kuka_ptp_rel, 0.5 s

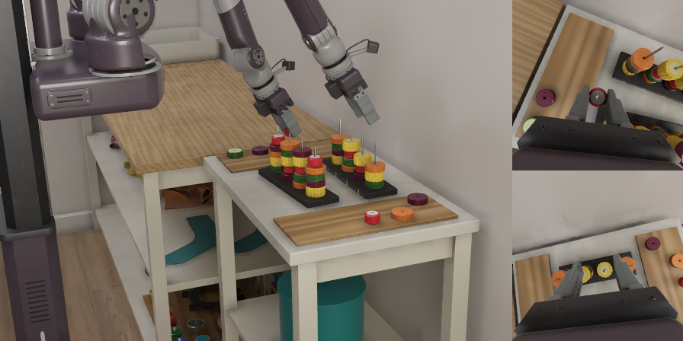R joints -20 66 -1 83 -69 12 -92, 624 -25 167, 50 -1 -86, -4 -100 0, 56. L joints -9 29 72 62 -140 16 -21, 505 157 99, 49 9 -86, 19 -98 0, 31. Torso joints 904. Base. Camera -131 -1592 638, 28 90 -33, 95 -31 -4

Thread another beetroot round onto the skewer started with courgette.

R: PTP_REL {A1 11.24, A2 4.76, A3 2.58, A4 -6.22, A5 -4.99, A6 -1.44, A7 3.36}
L: PTP_REL {A1 -3.44, A2 7.24, A3 -22.91, A4 9.23, A5 10.67, A6 -6.03, A7 -15.69}
L: GRIP(29.3)
